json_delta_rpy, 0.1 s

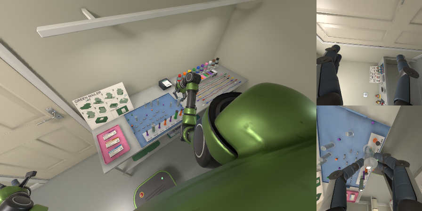R 494 -511 248, -4 -2 -100, -92 -40 5, 20, tips 0 -18 144, 12 19 146, -12 20 146. L 467 482 388, 83 56 0, 0 0 -100, 126, tips 0 75 145, 12 -74 147, -12 -74 147. Base. Head -33 52. Camera 97 -43 899, 52 -34 -79, -55 -84 0

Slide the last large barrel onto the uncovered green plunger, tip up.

{"right": {"position": {"x": -8.3, "y": 8.0, "z": -0.4}, "rotation": {"roll": -0.2, "pitch": 0.2, "yaw": -0.7}, "grip": 0.05}, "left": {"position": {"x": -0.1, "y": 0.3, "z": -0.1}}}
